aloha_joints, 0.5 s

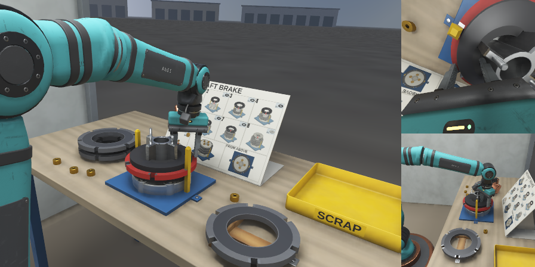R joints 13 4 101 3 76 -34, 672 -128 104, -2 5 -100, -35 93 5, 53. Camera -147 -336 482, 92 18 -35, 21 -98 4
[0.223, 0.069, 1.768, 0.047, 1.329, -0.594, 0.48]

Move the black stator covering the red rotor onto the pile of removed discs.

[0.202, 0.057, 1.783, 0.003, 1.297, -0.562, 0.48]
